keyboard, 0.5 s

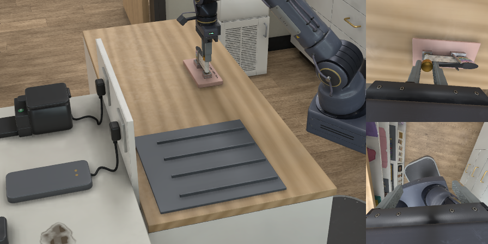R 534 719 1987, 0 100 -1, 86 0 51, 110. L 59 903 1882, 0 100 0, -25 0 97, 25. Base. Camera 1000, -1 53 85, 100 2 0

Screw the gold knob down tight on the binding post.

L> e59 x9
